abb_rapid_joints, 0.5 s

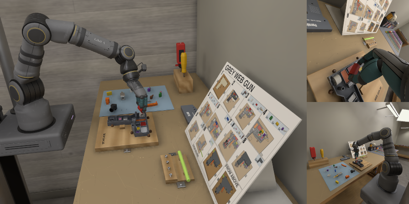R joints 40 24 48 105 -57 61 103, 496 -71 77, -3 9 -100, 37 -92 -10, 14, tips 13 19 104, 13 56 105, 6 37 58. Torso joints 526. Base. Camera 477 -1007 535, 6 91 -42, 99 -10 -6
MoveAbsJ [40.5,24.1,48.4,105.5,-57.1,61.0,102.8], vmax, fine, tool0;
g_MoveTo 14.2;
Set_thumb [13.0,19.5,104.2];
Set_index [12.9,55.9,105.0];
Set_middle [5.7,36.7,58.2];
Set_torso [526.0];
Set_base [0.0,0.0,0.0];

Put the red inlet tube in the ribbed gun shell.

MoveAbsJ [34.8,32.1,40.8,98.0,-56.3,70.0,118.1], vmax, fine, tool0;
g_MoveTo 0.0;
Set_thumb [13.6,24.8,103.3];
Set_index [13.4,51.7,104.1];
Set_middle [5.7,36.7,58.1];
Set_base [0.0,0.1,0.0];
